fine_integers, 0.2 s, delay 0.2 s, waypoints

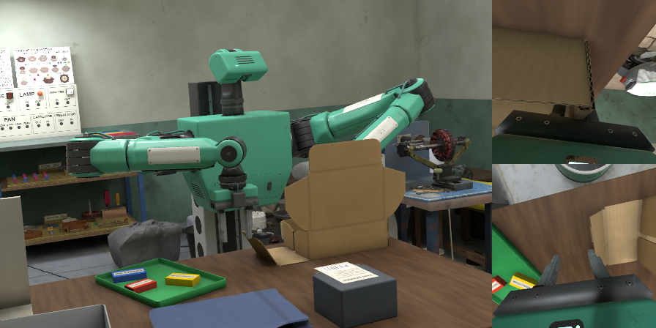R 557 -226 74, 0 -1 -100, 8 100 -1, 53. L 599 156 26, 55 1 -83, 8 99 7, 24. Base. Camera 2002 -819 472, -91 40 -14, 41 91 -6
55747,-22639,7370,1288,31370,-94,5310,59855,15638,2627,1302,25521,598,2378,0,0,0

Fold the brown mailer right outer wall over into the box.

55874,-20880,5168,1255,30958,4806,5393,60006,15775,1627,1247,25272,704,2378,-32,10,4
